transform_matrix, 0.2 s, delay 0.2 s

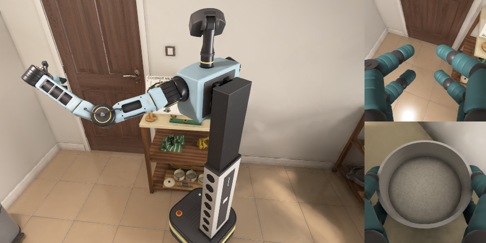R 611 -480 65, 81 13 -57, 16 -99 0, 96, tips 19 -56 132, 19 55 133, -19 54 134, -19 -54 134. L 550 535 475, 70 -44 -56, -53 -85 1, 25, tips 19 20 131, 19 -21 131, -19 -21 131, -19 20 131. Base. Camera -560 766 907, 59 -58 -56, -70 -71 0
right matrix: 0.563 0.157 0.811 0.611 0.091 -0.988 0.128 -0.480 0.821 0.002 -0.570 0.065; gripper: 0.096; thumb: 0.019 -0.056 0.132; index: 0.019 0.055 0.133; middle: -0.019 0.054 0.134; ring: -0.019 -0.054 0.134
left matrix: 0.478 -0.529 0.702 0.550 -0.293 -0.849 -0.440 0.535 0.828 0.005 -0.560 0.475; gripper: 0.025; thumb: 0.019 0.020 0.131; index: 0.019 -0.021 0.131; middle: -0.019 -0.021 0.131; ring: -0.019 0.020 0.131
base: 0.000 0.000 0.000

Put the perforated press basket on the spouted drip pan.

right matrix: 0.568 0.140 0.811 0.610 0.080 -0.990 0.114 -0.482 0.819 0.000 -0.573 0.110; gripper: 0.081; thumb: 0.019 -0.032 0.134; index: 0.019 0.018 0.133; middle: -0.019 0.018 0.134; ring: -0.019 -0.018 0.134
left matrix: 0.478 -0.529 0.701 0.551 -0.293 -0.849 -0.440 0.534 0.828 0.005 -0.561 0.476; gripper: 0.024; thumb: 0.019 0.021 0.131; ring: -0.019 0.021 0.131
